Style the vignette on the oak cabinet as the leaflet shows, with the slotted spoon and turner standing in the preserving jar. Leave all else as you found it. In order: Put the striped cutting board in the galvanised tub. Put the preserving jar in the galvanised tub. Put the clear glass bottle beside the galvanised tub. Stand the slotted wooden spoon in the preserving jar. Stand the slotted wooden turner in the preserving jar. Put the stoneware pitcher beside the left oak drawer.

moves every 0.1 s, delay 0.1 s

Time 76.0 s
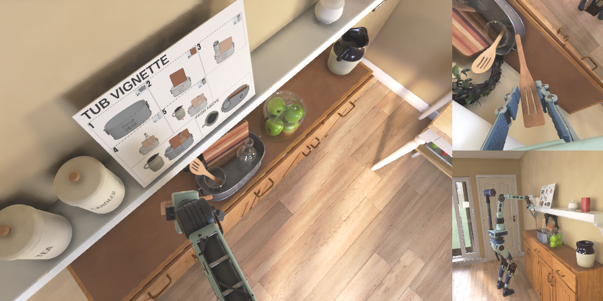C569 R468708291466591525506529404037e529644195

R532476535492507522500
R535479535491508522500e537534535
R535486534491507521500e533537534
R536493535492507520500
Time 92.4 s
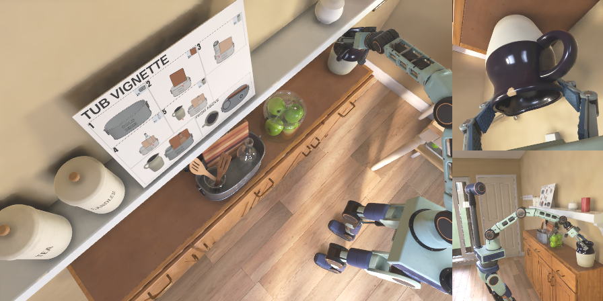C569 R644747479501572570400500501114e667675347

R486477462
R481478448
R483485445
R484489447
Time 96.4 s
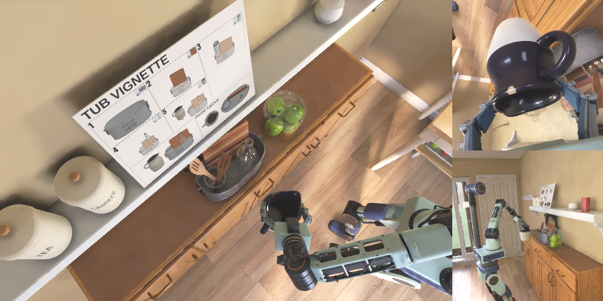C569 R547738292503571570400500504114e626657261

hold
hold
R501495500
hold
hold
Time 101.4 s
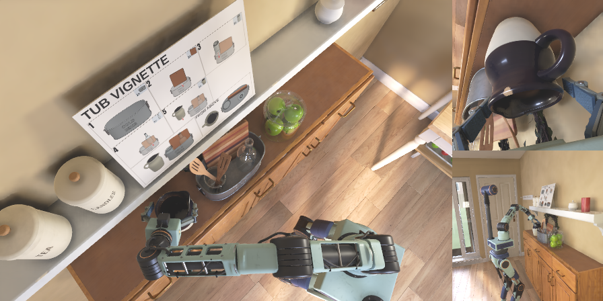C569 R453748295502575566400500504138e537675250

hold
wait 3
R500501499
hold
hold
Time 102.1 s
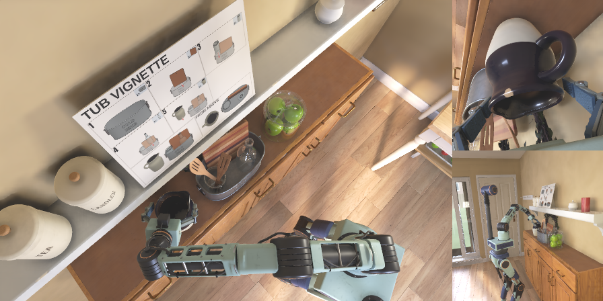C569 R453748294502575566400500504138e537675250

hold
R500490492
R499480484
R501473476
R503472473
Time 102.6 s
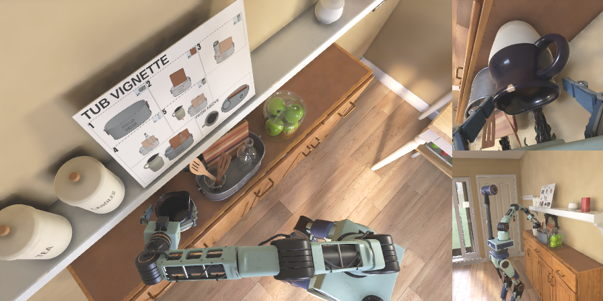C569 R453743290502575566400500503138e538674247

R510473468
R517477465
R525482462
R529487462e521478490
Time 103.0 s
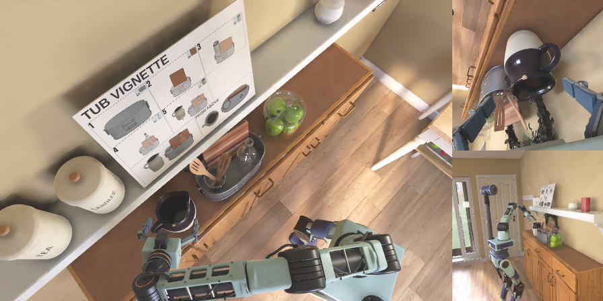C569 R458732275502575566400500503138e544666241

R525491471
R517494480
R509498489
hold
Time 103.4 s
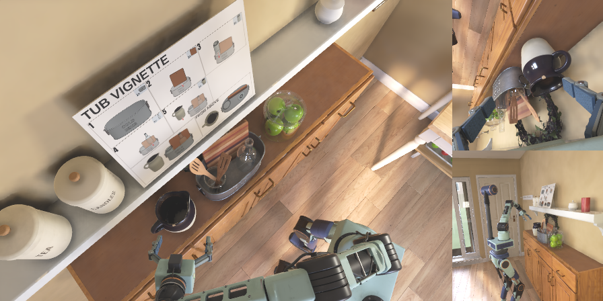C569 R468728263502575566400499503138e550660239

R500500501
hold
hold
hold
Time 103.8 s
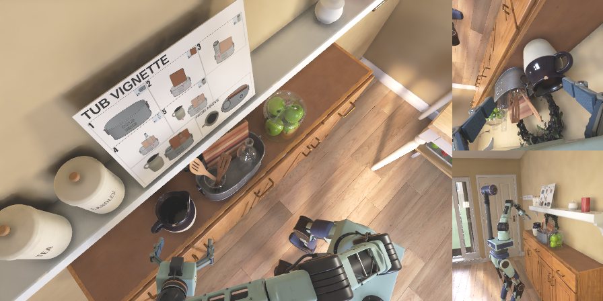C569 R468728263502575566400500504138e550661239

hold
hold
hold
hold
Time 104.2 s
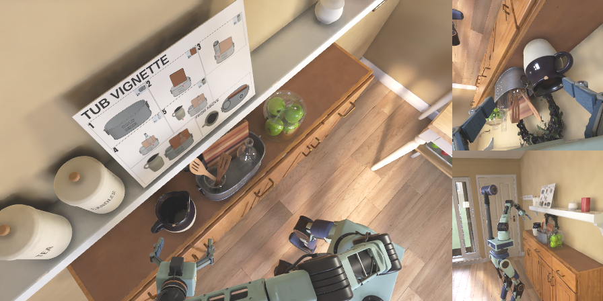C569 R468728263502575566400500504138e550661239

hold
hold
hold
hold
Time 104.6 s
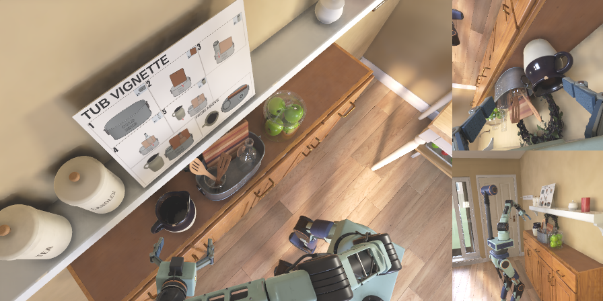C569 R468728263502575566400500504138e550661239

done
